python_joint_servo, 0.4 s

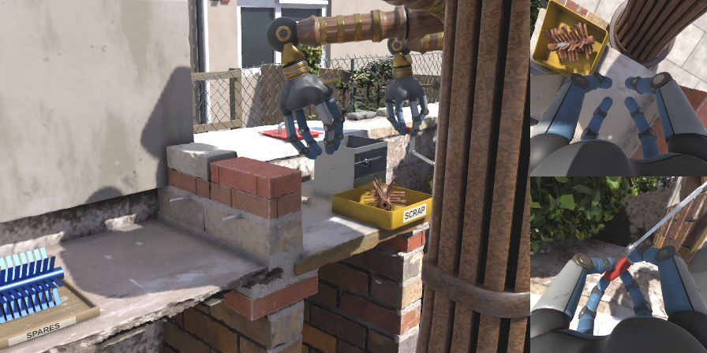R joints 63 76 -96 92 69 -91 -38, 682 -480 157, -4 -16 -99, 36 92 -16, 16, tips 0 -20 178, 39 0 178, 0 16 179, -37 0 178. L joints -78 81 106 134 -78 -105 -64, 395 75 207, -25 -24 -94, -97 13 23, 40, tips 0 30 179, 30 0 179, 0 -30 179, -30 0 179. Torso joints 394. Base. Camera -693 857 488, 84 -48 -25, -50 -87 -1
right.servo_j([1.094, 1.325, -1.671, 1.608, 1.197, -1.595, -0.661])
right.gripper.move(0.016)
right.move_thumb(0.000, -0.020, 0.178)
right.move_index(0.039, 0.000, 0.178)
right.move_middle(0.000, 0.016, 0.179)
right.move_ring(-0.037, 0.000, 0.178)
left.servo_j([-1.362, 1.418, 1.843, 2.342, -1.358, -1.827, -1.124])
left.gripper.move(0.040)
left.move_thumb(0.000, 0.030, 0.179)
left.move_index(0.030, 0.000, 0.179)
left.move_middle(0.000, -0.030, 0.179)
left.move_ring(-0.030, 0.000, 0.179)
torso.move(0.394)
base.move(0.000, 0.000, 0.000)

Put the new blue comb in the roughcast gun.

right.servo_j([1.094, 1.326, -1.669, 1.609, 1.200, -1.598, -0.661])
right.gripper.move(0.002)
right.move_thumb(0.000, -0.005, 0.170)
right.move_index(0.015, 0.000, 0.167)
right.move_middle(0.000, -0.011, 0.160)
right.move_ring(-0.014, 0.001, 0.167)
left.servo_j([-1.217, 1.535, 1.809, 2.473, -1.511, -1.660, -1.456])
left.move_middle(0.000, -0.030, 0.178)
left.move_ring(-0.031, 0.000, 0.178)
torso.move(0.393)
